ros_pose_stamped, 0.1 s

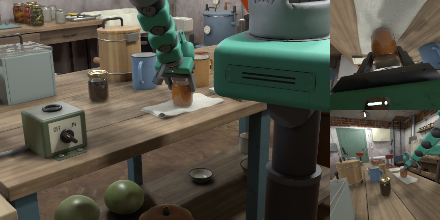R 443 -244 66, 12 -60 -79, 98 18 1, 66. Camera -263 912 432, 53 -79 -31, -84 -55 -3
pose: {position: {x: 0.4427, y: -0.2439, z: 0.0655}, orientation: {x: 0.606, y: 0.726, z: -0.204, w: 0.251}}
gripper: {position: 0.0660}

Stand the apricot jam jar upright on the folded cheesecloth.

pose: {position: {x: 0.4423, y: -0.2437, z: 0.0652}, orientation: {x: 0.606, y: 0.727, z: -0.205, w: 0.250}}
gripper: {position: 0.1000}
